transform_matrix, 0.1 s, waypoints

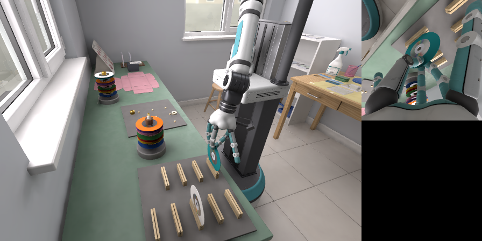R 405 389 139, 25 8 -96, 97 -7 25, 0, tips 0 -5 145, 107 -35 135, 6 7 147, -6 6 148, -107 -35 134. Base. Camera 720 864 606, -29 -79 -54, -94 33 2
matrix: 0.051 0.967 0.251 0.405 0.994 -0.073 0.081 0.389 0.096 0.245 -0.965 0.139; gripper: 0.000; thumb: 0.000 -0.005 0.145; index: 0.107 -0.035 0.135; middle: 0.006 0.007 0.147; ring: -0.006 0.006 0.148; little: -0.107 -0.035 0.134
base: 0.000 0.000 0.000

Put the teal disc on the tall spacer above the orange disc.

matrix: 0.060 0.968 0.244 0.407 0.993 -0.082 0.082 0.388 0.099 0.238 -0.966 0.202; thumb: 0.000 0.004 0.139; index: 0.100 -0.033 0.139; middle: -0.002 -0.003 0.139; ring: 0.003 -0.005 0.139; little: -0.100 -0.032 0.140
base: 0.000 -0.001 0.000
